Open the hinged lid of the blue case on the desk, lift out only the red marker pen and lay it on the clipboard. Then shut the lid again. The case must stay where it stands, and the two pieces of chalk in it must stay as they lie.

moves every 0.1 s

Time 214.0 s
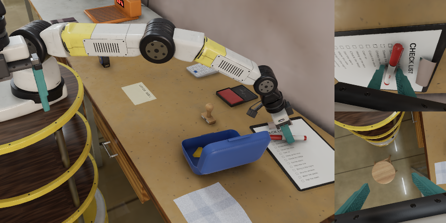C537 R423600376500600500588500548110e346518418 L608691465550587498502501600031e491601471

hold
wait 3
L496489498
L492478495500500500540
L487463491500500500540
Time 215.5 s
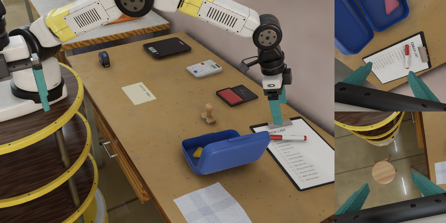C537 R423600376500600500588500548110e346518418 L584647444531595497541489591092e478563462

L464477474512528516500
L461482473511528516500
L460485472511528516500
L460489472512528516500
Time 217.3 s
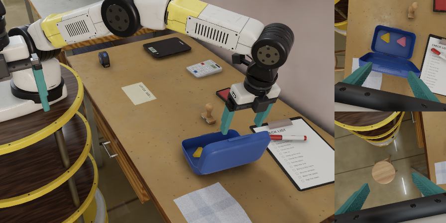C537 R423600376500600500588500548110e346518418 L548640417493598520595500532092e474569443

L498499501
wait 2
L498505502503500500494
L498513503506499502500
L497517504507499502500
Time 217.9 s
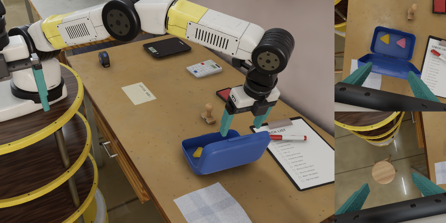C537 R423600376500600500588500548110e346518418 L548642418492597523595500533092e475574441

L497516506507500502500
L497510504
L498506503
L498502502500500500475
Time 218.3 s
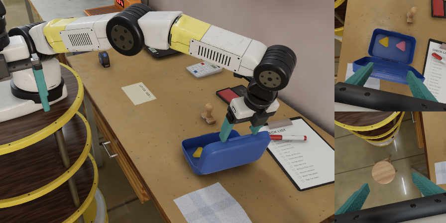C537 R423600376500600500588500548110e346518418 L548649419490595530594500533086e476579439

hold
hold
L498499501
L497498504498500499494
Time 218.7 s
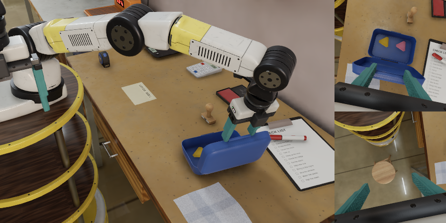C537 R423600376500600500588500548110e346518418 L548649419490595530594500533070e476580439

L496497508495500498500
L494496515490500496500
L492496519485500495500
L489497524481500494500
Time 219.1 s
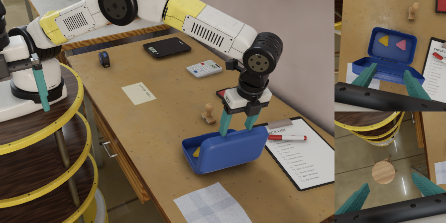C537 R423600376500600500588500548110e346518418 L547648424494598520594499533070e471560448

L487498529477500493500
L486502532474500492500
L486506533472500491500
L485512535473500491500
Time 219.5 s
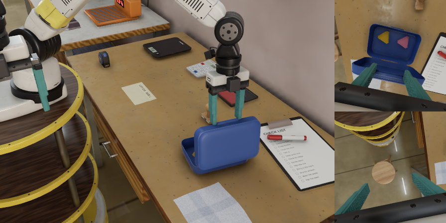C537 R423600376500600500588500548110e347518418 L542650438508598480595499532070e462540474

L484518538474500492500e494493558
L485526539480500494500e502505549
L487533538487500496500e509514544
L488540533493500498500e514521537
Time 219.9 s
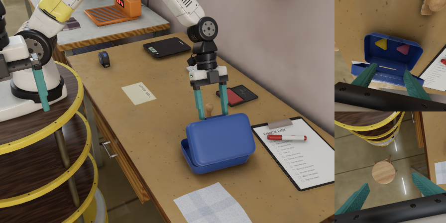C537 R423600376500600500588500548110e347518418 L536661454517587453594500533070e462540496

L490544525496500499500e518526529
L493542516
L496536509
L498526504
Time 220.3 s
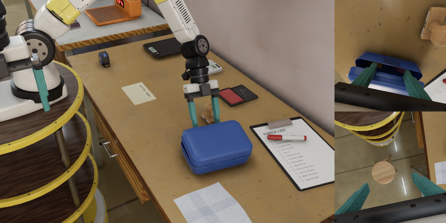C537 R423600376500600500588500548110e347518418 L533677462517585450595500533070e469551507

L499516502
L499507501
hold
hold
hold
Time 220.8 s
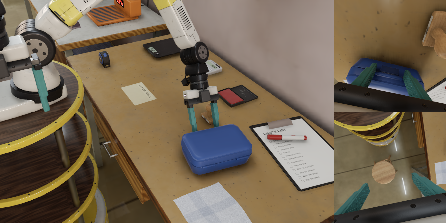C537 R423600376500600500588500548110e346518418 L533684463517585450594500533070e471554508

hold
L499499499
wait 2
L499499500
hold
L499499500500500499514
hold
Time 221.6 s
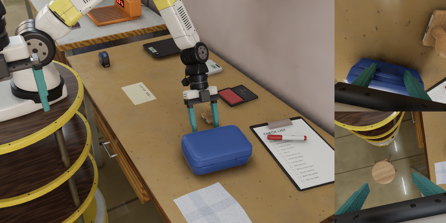C537 R423600376500600500588500548110e347518418 L533684462517585450595500533070e471554508

hold
hold
L499499501500499500526
L498494504
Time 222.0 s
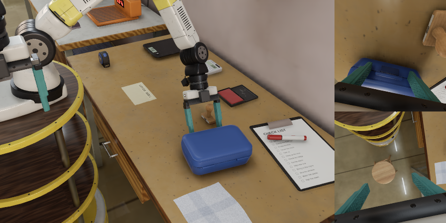C537 R423600376500600500588500548110e347518418 L533684462518585450594500533093e471554508

L496487509
L494473514
L493456516
L493447514
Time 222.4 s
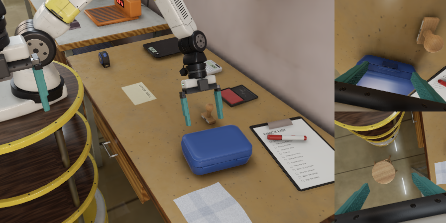C537 R423600376500600500588500548110e347518418 L531673467518585450594500534110e464546508

L494446510500501500500
L497456506
L498470503
L499484501
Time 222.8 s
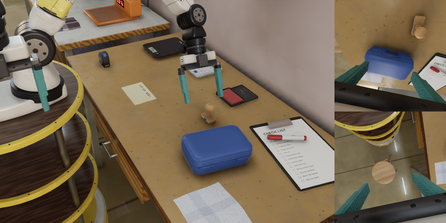C537 R423600376500600500588500548110e347518418 L530654470518585450594499533110e454535504

L499494500500500500500
hold
hold
hold
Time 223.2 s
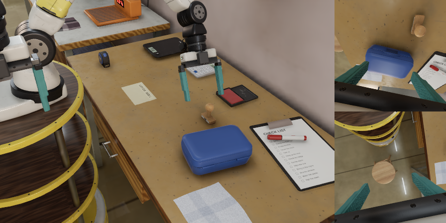C537 R423600376500600500588500548110e347518418 L530653470518585450594500533110e453535504

hold
hold
hold
hold
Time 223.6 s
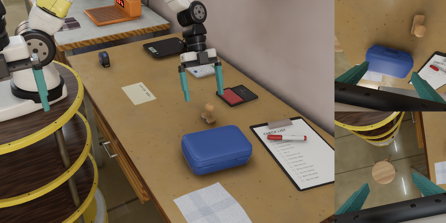C537 R423600376500600500588500548110e347518418 L530653470518585450594500533110e453535504

hold
hold
hold
hold
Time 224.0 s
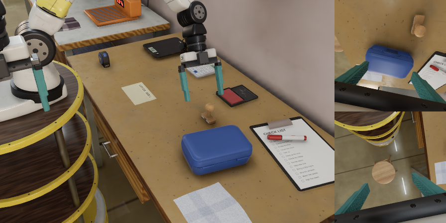C537 R423600376500600500588500548110e347518418 L530653470518585450594500533110e453535504

done
